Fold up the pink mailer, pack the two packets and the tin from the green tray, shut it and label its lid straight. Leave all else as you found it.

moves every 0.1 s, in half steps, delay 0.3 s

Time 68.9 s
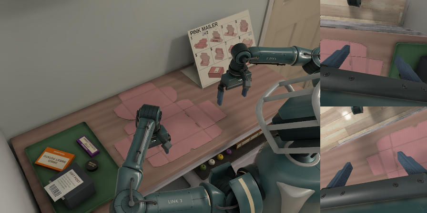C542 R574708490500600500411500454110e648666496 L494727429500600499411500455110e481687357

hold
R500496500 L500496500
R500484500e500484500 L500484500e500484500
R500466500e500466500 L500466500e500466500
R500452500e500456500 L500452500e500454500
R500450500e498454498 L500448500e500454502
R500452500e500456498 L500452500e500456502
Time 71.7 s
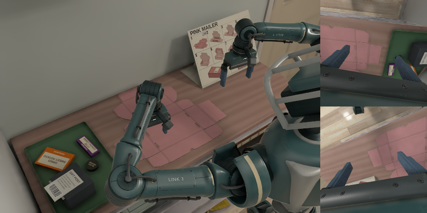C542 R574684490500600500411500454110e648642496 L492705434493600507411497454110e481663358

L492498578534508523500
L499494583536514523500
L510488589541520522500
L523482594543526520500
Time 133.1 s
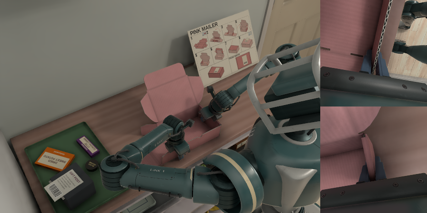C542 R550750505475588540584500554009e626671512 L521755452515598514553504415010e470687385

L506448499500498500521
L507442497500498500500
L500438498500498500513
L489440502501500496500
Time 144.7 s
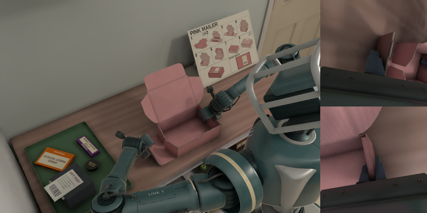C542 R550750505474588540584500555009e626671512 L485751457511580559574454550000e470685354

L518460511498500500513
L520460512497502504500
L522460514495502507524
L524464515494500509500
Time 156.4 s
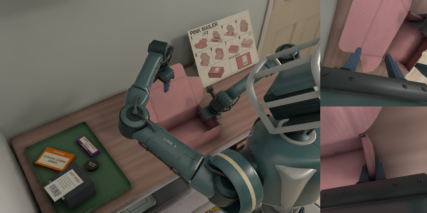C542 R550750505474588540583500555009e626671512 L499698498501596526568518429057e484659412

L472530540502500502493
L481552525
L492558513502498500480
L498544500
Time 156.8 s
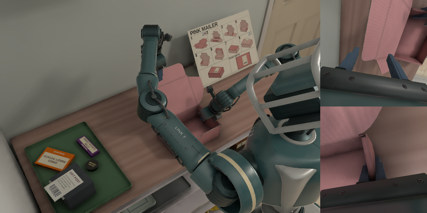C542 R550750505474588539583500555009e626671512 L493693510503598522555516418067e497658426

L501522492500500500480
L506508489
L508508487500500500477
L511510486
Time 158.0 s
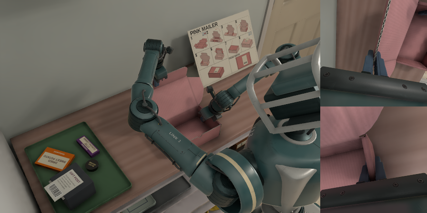C542 R550750505474588540583500555009e626671512 L495705507498596528554524419005e488662418

L490534510544498528500
L490536510544498526500
L490534510544498526500
L490530508544498526500
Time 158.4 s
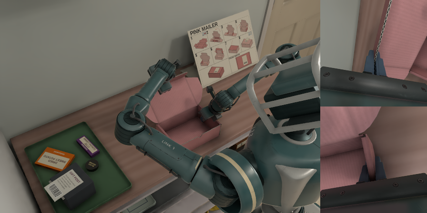C542 R550750505474588539583500555009e626671512 L494710508478579557544560433002e480664407

L493524507536500523500
L496508501513500506500
L498492498488498490500
L501480494473498481500
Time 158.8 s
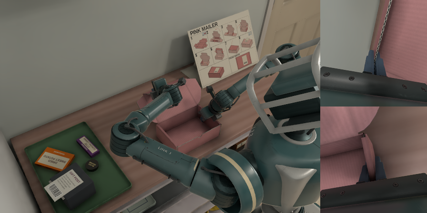C542 R550751505474588539583500556009e626671512 L493716510465551578529586457002e476673403

L501476492467498478500
L504474491466498477500
L504474491466498477500
L504476491469498480500
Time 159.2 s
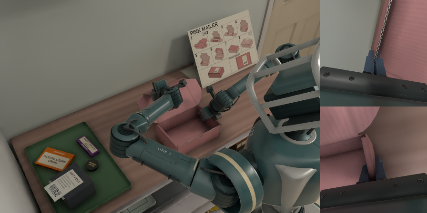C542 R550751505474588539583500556009e626671512 L494715509466555576531583453002e476671403

L503480492475498483512
L503486494484498489500
L501492496494498497522
L502492498498500500500
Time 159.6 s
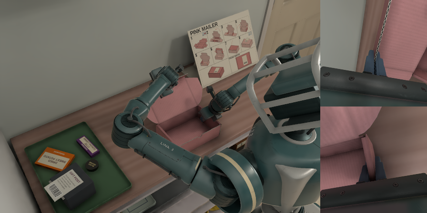C542 R550750505473588539583500556009e626671512 L495709507478577559543562435002e479663405

L503490496
L508478491498500498500
L511464482496500497509
L515450476494500497500
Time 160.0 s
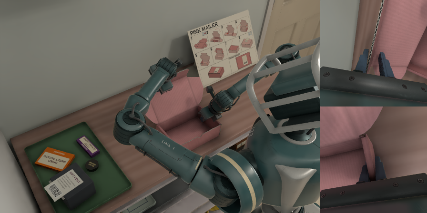C542 R550750505474588539583500556009e626671512 L496706505481583553547555431026e480661406

L517444473494500497500e505464485
L514454478
L509468485496500497500
L505486493
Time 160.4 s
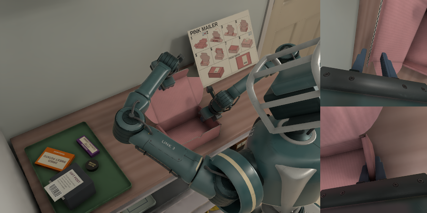C542 R550750505474588539583500556009e626671512 L498698502483584551548552429035e480658405

hold
hold
L497502504
R499516504506502503507 L496502501500498500500
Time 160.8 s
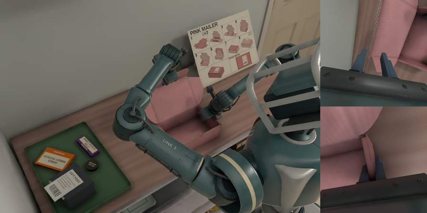C542 R550750505474588539583500556009e626671512 L501691498485586549549550428035e481653403

R499512504 L486500489502494498500
R499506504506502503514 L471498472505486493512
R499498504 L450494452508476487500
R499488504506502503508 L433492435511468484519
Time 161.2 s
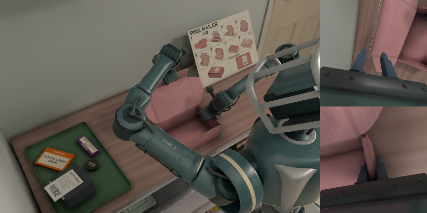C542 R550750505473588539583500555016e626671512 L501691497484586549549550429035e481653403

R499462504 L423490423513464482500
R500432502502500500507e511456494 L418490418514462480509
R502410502e520444491 L418490418514462480500
R509402504498504502507e532444490 L421490420514462480509
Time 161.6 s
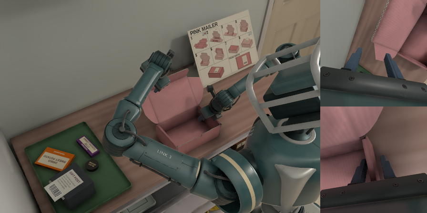C542 R550748506473587541584500555033e627670512 L489689486482583552566549444055e475655390

R537414511485524505500e558462494 L421490420514462480500
R560428517470544511508e582482497 L419490418514462480509
R574440520461554513500e595492493 L419492418513460482500
R578442520459556513510e596500489 L418492418513460482509
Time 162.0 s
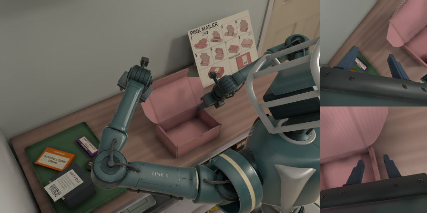C542 R551729506473588540585502552047e631660510 L472687468478580556586543471072e471661369

R576444520459556511500e590506486 L418490418514462480500
R571446521462552509500e581508482 L419490420514462480509
R558456517470542509500e564510483 L418490418514462480500
R541470512479530506500e541506487 L419490418513462482512
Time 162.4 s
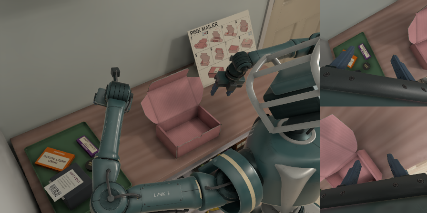C542 R567716511478595523597520512065e651658509 L455685449473577558595532502090e472668350

R519486506489514502500 L421492420513462482500
L424492425513464482500
R500500500500500500500 L443494443510472488500
L461496460506482491500
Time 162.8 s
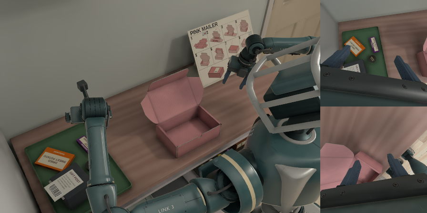C542 R578707514477597509595525481065e665659506 L438682431467575557593517532110e476674337

L481498480503490496500
L493500495
L500500500500500500500
L500500502
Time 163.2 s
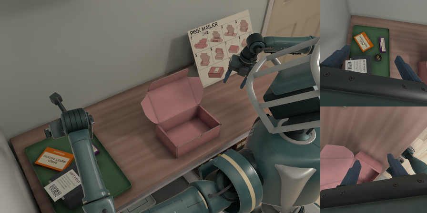C542 R579707514477597509595525480065e666659506 L427681420463574556587505550110e479677332

hold
hold
hold
L502500498
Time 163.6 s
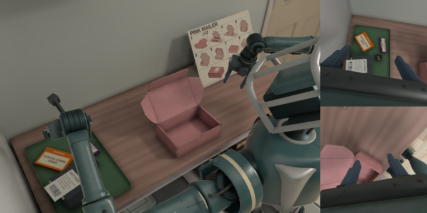C542 R579707514477597509595525480065e666659506 L427681419463574556586505550110e479677331

R500498500
hold
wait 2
L493516507498492498500
L483536515495484493500
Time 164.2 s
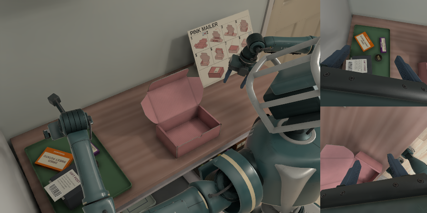C542 R579707514477597509595524480065e666659506 L427681419463574556586505550110e479677331

L472562529492474486500
L465582538491466484500
L460592541489460482500
L458596541487458481500e478482567
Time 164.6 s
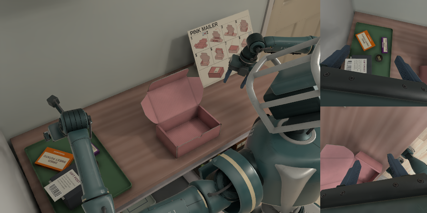C542 R579707514477597509595525480065e666659506 L425686421461577551582503557110e478676333

L459598543488458479500
L459594543489456482496
L462596542489458482500
L465590538489462482500
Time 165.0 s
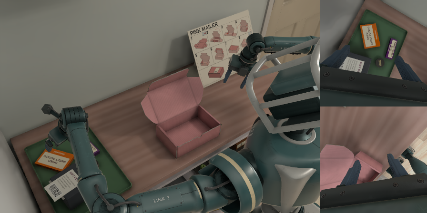C542 R579707514477597509595524480065e666659506 L416707430460586532562499578110e473673345

L474570532492470486500
L484546521496478491500
R502500498 L492520511
L497506504
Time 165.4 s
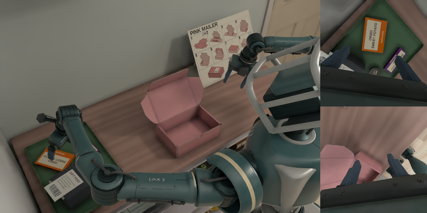C542 R578707514477597509595524480065e666659506 L408726438465593514536499593107e469673365

L500498500500500500500
hold
hold
L500500500
hold
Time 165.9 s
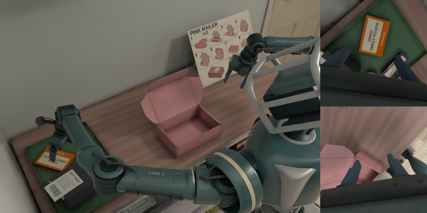C542 R579707514477597509595525480065e666659506 L406730440467594511529500596106e468675374

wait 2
L496512501
L489528502
L483546505
L479560506500502500500
L478564508
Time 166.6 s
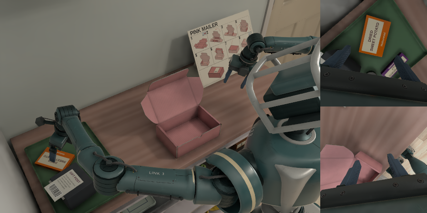C542 R579707514477597509595525480065e666659506 L406732440467594511529500596106e468675374

L478562508
L482550509
L487540506
L489530504
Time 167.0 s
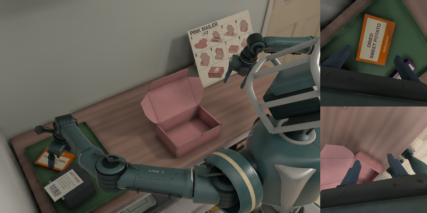C542 R579707514477597509595524480065e666659506 L401744441468594511530500595106e469680379

L491524502
L496514501
hold
hold
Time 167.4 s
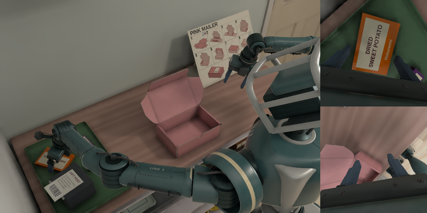C542 R579707514477597509595525480065e666659506 L398753442467594511530500595106e470685386

L500500500500498500497
hold
L500500500500500500497
hold
L500500500500500500497
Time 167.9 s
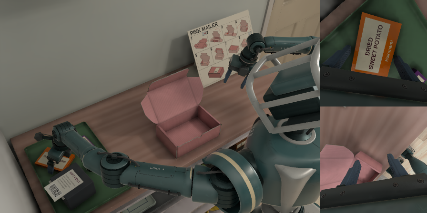C542 R579707514477597509595525480065e666659506 L398754442467594511530500595104e470687387

hold
L500500500500500500497
hold
L500500500500500500497
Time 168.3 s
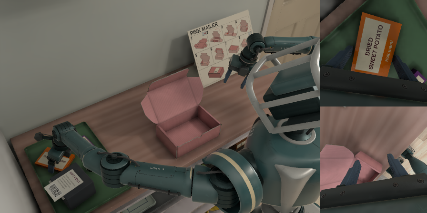C542 R579707514477597509595525480065e666659506 L398754442467594511530500595098e470687387

hold
L500500500500500500497
hold
L500500498500500500497
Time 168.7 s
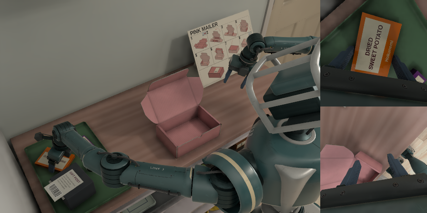C542 R579707514477597509595524480065e666659506 L398754442467594511530500595092e470687387

hold
hold
hold
hold
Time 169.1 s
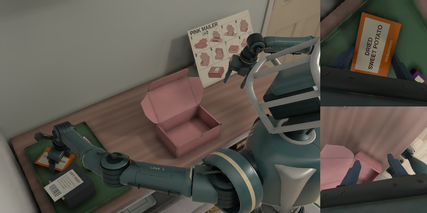C542 R579707514477597509595524480065e666659506 L398754442467594511530500595089e470687387

L498482500
L498460500
L500430500
L504408501
L513404498500504500500
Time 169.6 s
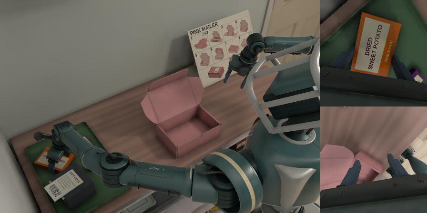C542 R579707514477597509595524480065e666660506 L398751442467594510530500595089e470686386

L527418495500510500500e495456458
L554446492500524500500
R500500500 L584476487500538500500
L601494482500544500500
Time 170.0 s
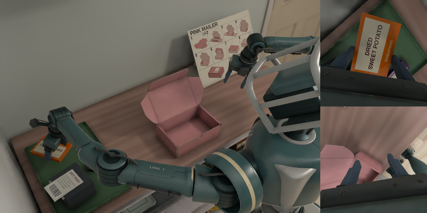C542 R579707514477597509595524480065e666659506 L400733442467594511532500595089e469678383

L609496481500546500500
L611496484500548500500
L611498484500548500500
L611498482500548500500
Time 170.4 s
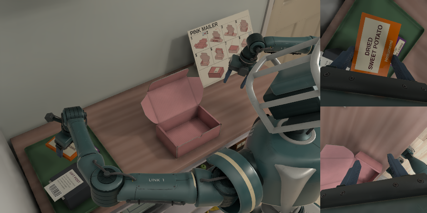C542 R579707514477597509595524480065e666659506 L418728439471594520556500583089e469674365

L613498480498548500500
L611498482498546500500
L613498482500548500500
L610498488500548498500
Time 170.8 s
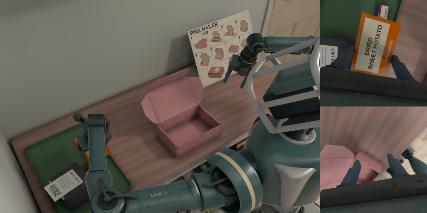C542 R579707514477597509595524480065e666659506 L442727436480594528581500558089e471676350

L609498496500548498500
L604498507500548500500
L599500516500546500500e495490517
L595500526498546500500e488484534
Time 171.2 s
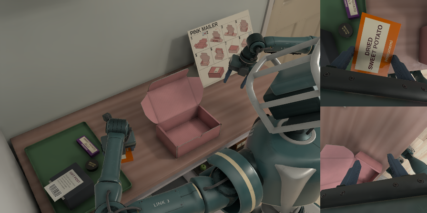C542 R579707514477597509595524480065e666659506 L466726434491594534596500526089e474678341

L591500535498548500500e484484554
L587502548500548498500e483486570
L584502560500546498500e484486589
L581500570500546500500e487482601
